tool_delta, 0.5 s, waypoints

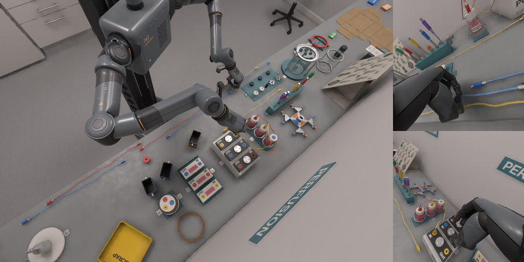R 195 705 341, 12 97 22, 89 -1 -45, 32, tips 16 23 124, 26 71 125, 6 71 124, -13 40 66. L 294 982 748, 0 100 1, -86 -1 50, 0, tips 17 -37 107, 24 -49 109, 6 -44 72, -13 -40 64. Base. Camera 1780, 5 92 40, 100 -6 0

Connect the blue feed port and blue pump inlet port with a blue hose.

R500500500500500500501t501500500i500500500m500500501r500500500 L500500481t501496498i500505497m500500495r500500495 B500500500
